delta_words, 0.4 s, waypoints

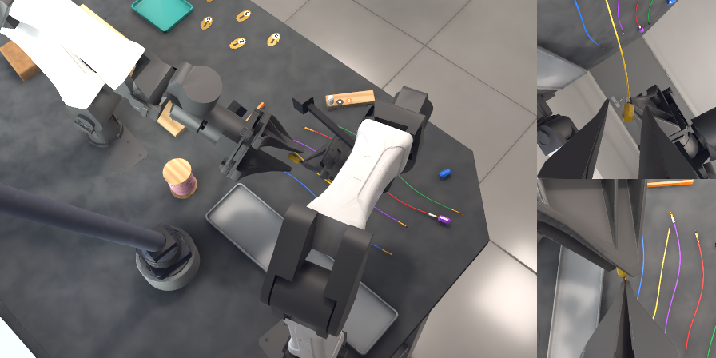R -24 937 501, -48 85 24, 47 1 88, 2. L -52 940 515, 81 39 -43, 57 -68 46, 36. Camera 1073, -8 89 45, 100 9 0

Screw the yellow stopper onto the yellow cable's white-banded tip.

R right 0 tipaway 0 close 2 L tipnear 41 ccw 19 tipleft 21
